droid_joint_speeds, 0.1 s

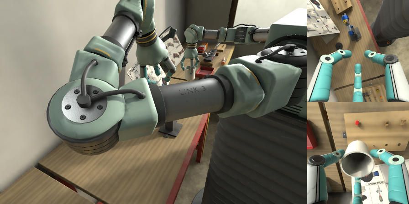R joints 70 39 -68 70 -145 113 96, 594 -319 150, 0 0 -100, 27 96 0, 66, tips 0 -42 146, 35 20 146, -35 20 146. L joints 90 68 -61 130 -102 108 -126, 361 234 384, 9 -38 -92, -93 -36 5, 35, tips 0 26 147, 22 -13 147, -22 -12 147. Torso joints 501. Base. Camera 4 616 644, 59 -57 -57, -72 -69 -6

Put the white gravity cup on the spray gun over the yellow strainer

[0.10, 0.02, -0.04, 0.02, 0.02, 0.09, -0.03, 0.64, 0.000, 0.000, 0.000, 0.011, 0.011, 0.001, 0.000, 0.000, 0.000, 0.00, 0.00, 0.00, 0.00, 0.00, 0.00, 0.00, 0.75, 0.000, 0.000, 0.000, 0.000, 0.000, 0.000, 0.000, 0.000, 0.000, 0.000, 0.000, 0.000, 0.00]
